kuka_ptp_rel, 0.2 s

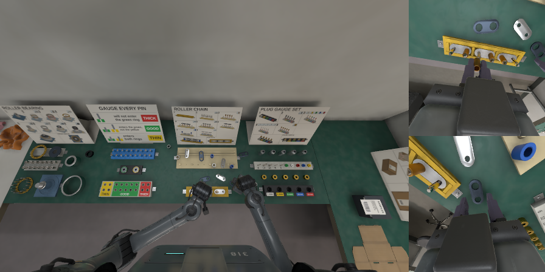R joints -28 7 -11 105 -5 -76 -41, 241 -199 49, 0 0 -100, 86 -51 0, 45. L joints -8 14 -62 105 32 -89 30, 207 10 107, 0 0 -100, 0 -100 0, 16. Torso joints 643. Base. Head 0 69. Camera 216 0 950, 36 0 -93, 0 -100 0

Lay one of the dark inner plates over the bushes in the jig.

R: PTP_REL {A1 0.65, A2 0.08, A3 -0.13, A4 -2.78, A5 0.01, A6 2.19, A7 0.08}
L: PTP_REL {A1 0.48, A2 -0.53, A3 -1.33, A4 -2.23, A5 0.18, A6 1.56, A7 1.07}
L: GRIP(9.0)
